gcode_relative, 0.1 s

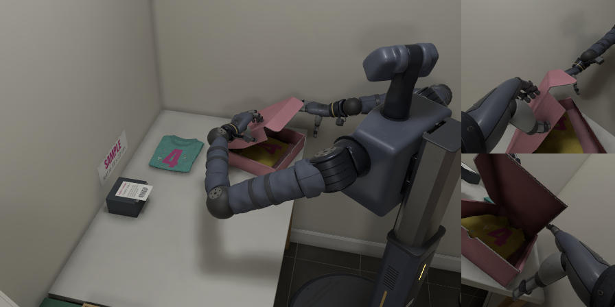R 540 -221 100, 42 23 -88, 78 41 48, 96, tips 31 -22 119, 24 143 97, 4 153 102, -17 145 98, -40 123 85. L 548 33 194, -4 -67 -74, -39 69 -61, 63, tips 15 -7 125, 21 -86 126, 4 -84 125, -13 -81 122, -27 -82 109. Base. Camera -474 1068 1264, 58 -51 -63, -66 -75 0

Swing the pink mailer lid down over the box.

T1 G91 G1 X-0.9 Y-0.5 Z-1.2
T2 G91 G1 X-1.3 Y-0.6 Z-1.7 A0.1 B-0.2 C0.0 S60.4
